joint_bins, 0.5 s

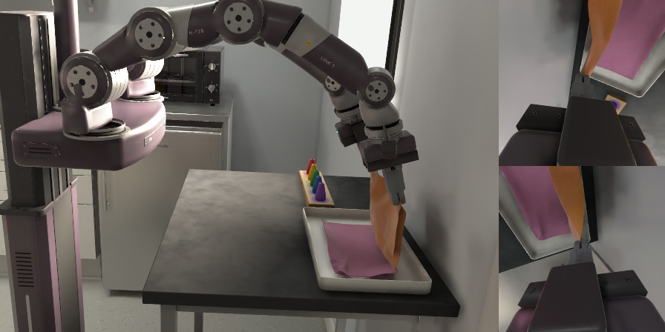R joints 7 54 11 56 5 42 -102, 666 -254 1032, 31 2 -95, 95 2 31, 2. L joints -24 60 8 50 -17 39 -53, 664 -41 1030, 44 0 -90, -90 -2 -44, 2. Torso joints 802. Base. Camera 376 -1165 1373, 0 95 -31, 100 2 5

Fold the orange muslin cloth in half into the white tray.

126 163 112 89 129 138 130 5 131 159 115 94 120 130 130 2 128 128 128 128
